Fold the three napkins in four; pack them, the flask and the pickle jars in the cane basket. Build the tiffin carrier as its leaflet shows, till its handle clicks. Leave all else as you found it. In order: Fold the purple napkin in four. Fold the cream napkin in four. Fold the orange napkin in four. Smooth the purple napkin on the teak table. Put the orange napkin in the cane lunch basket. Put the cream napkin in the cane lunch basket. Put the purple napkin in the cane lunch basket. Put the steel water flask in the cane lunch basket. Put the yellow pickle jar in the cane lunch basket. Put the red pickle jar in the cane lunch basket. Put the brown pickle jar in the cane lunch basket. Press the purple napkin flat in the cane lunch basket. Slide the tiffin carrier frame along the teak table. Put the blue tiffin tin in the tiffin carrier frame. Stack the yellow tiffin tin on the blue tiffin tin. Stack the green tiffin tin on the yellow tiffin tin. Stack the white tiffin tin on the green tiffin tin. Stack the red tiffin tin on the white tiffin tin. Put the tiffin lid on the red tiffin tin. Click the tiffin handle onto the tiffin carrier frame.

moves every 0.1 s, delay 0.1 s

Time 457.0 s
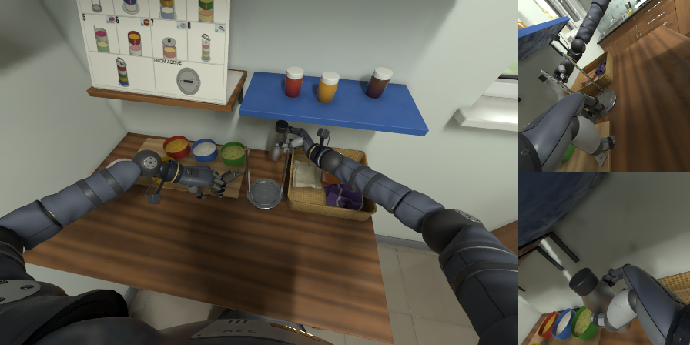C552 R521627389409529529530500595051t516512625i524577625m507578625r490543555l478542551e595594284 L461644338518598503403518485040t515480625i521425625m504425625r487425622l472423609e381589274 E508552

hold
R500498499
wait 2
R504499499500503500500
R509499499500506500500
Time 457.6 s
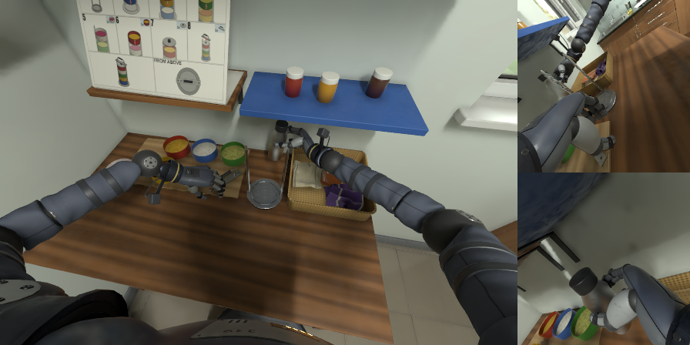C552 R521626389409530529531500595051t516512625i524577625m506578625r490543555l478542551e595594284 L461644338518598503403518485040t515480625i521425625m504425625r487425622l472423609e381589274 E508552

R512499499500507500500
R512498499501507500500
R513499499500508500500
R513499498500509500500
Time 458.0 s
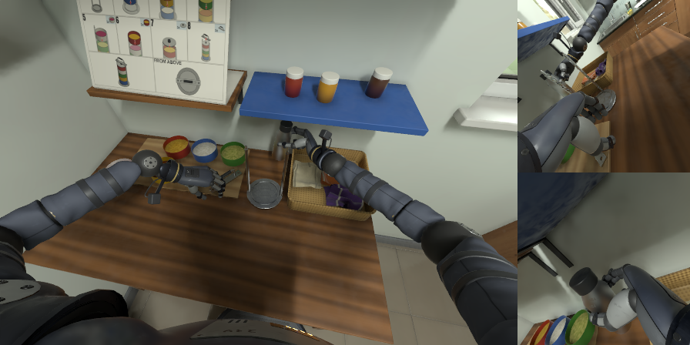C552 R526627389413530539541500591051t516512625i524577625m506578625r490543555l478542551e595601278 L461644338518598503403518485040t515480625i521425625m504425625r487425622l472423609e381589274 E508552

R515498499500509500500e497515486
R515499499500509500500e496514487
R516498499501510501500e494515486
R516500498501510501500e492516486
